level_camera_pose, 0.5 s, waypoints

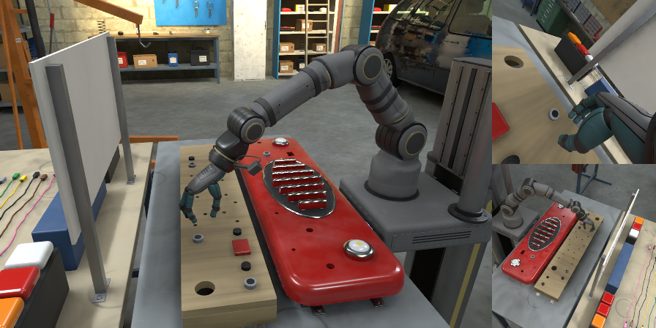R -94 423 676, 1 100 1, -94 1 -35, 31, tips 12 18 104, 18 61 105, 3 61 105. Base. Camera 1374, 0 41 91, 100 0 0
R477606419501600501406501465031t500500500i500500500m500500500 B500500500

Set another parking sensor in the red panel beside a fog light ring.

R474610411500600500406500465031
